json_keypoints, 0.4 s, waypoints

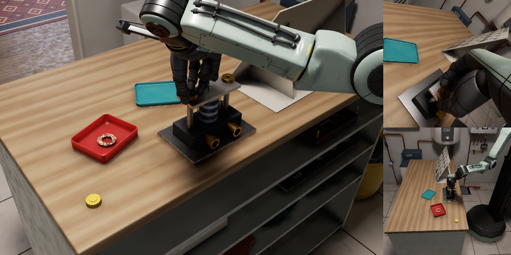R 631 83 146, 0 0 -100, 11 -99 0, 25, tips 19 33 148, 32 76 150, 8 77 149, -13 51 68. Camera 207 685 628, 45 -64 -62, -81 -58 2
{"arm": {"points": [630.4, 82.9, 266.4, 628.4, 104.9, 146.3, 633.2, 60.3, 146.4], "thumb": [19.0, 33.0, 148.5], "index": [31.5, 76.4, 149.7], "middle": [8.2, 77.4, 149.2], "ring": [-13.4, 51.1, 68.5]}}

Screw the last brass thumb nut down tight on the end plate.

{"arm": {"points": [630.6, 82.5, 266.1, 624.2, 106.4, 146.0, 637.6, 58.0, 146.2], "thumb": [19.0, 31.1, 147.8], "index": [31.0, 80.2, 149.6], "middle": [8.2, 80.2, 149.1], "ring": [-13.4, 50.1, 73.0]}}
